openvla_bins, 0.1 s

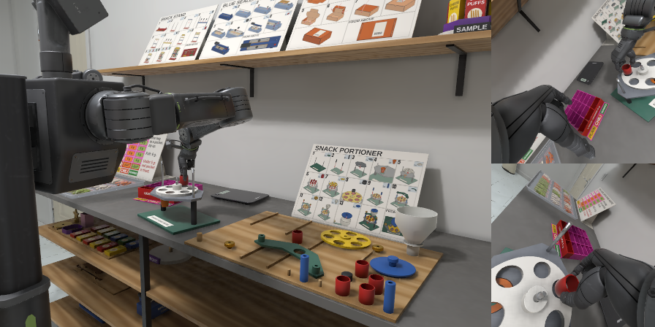R -229 49 1332, -1 99 16, -34 -16 93, 16, tips 12 18 104, 13 57 105, 5 37 53, -9 36 47, -18 35 43. L -473 -143 1385, -1 99 16, -81 9 -58, 54, tips 13 6 104, 12 -85 105, 5 -36 62, -8 -34 55, -18 -32 50. Base. Camera 420, 1 -99 -16

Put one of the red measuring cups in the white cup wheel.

128 131 128 128 128 128 4 128 128 128 128 128 128 128 128 128 128 128 128 128 128 128 128 128 128 128 128 128 172 128 128 128 128 128 128 128 128 128 128 128 128 128 128 128 128 128 128
